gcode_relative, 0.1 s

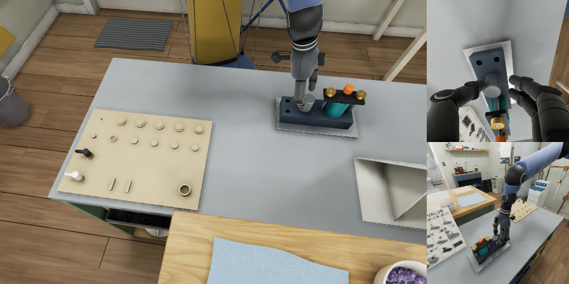R 802 30 103, 11 25 -96, -80 60 6, 46, tips 0 -37 177, 15 31 178, -15 32 178. Base. Camera 1215 -357 704, -47 11 -88, 26 96 -2

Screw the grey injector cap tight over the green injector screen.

G91 G1 X-9.5 Y2.7 Z0.3 A0.0 B0.0 C0.0 S41.3
M100 (thumb) 0.0 2.1 -0.3
